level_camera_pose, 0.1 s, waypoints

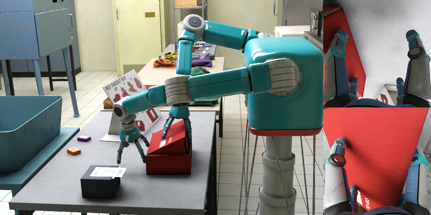R 37 600 1680, -14 99 1, 65 10 -76, 126, tips 0 -72 123, 70 0 124, 0 70 124, -74 0 123. L -142 652 1624, 8 96 25, -78 22 -59, 126, tips 0 72 124, 73 0 123, 0 -72 123, -73 0 123. Base. Camera 714, -1 28 96, 100 4 0
R509650670486599501565510424126t500500500i500500500m500500500r500500500 L465663656508596525422522441126t500500500i500500500m500500500r500500500 B500500500

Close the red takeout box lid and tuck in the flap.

R507650670493600501565506424114t500504501i494500502m500497502r506500502 L465663656507597524422521440126t500500499i501500500m500494497
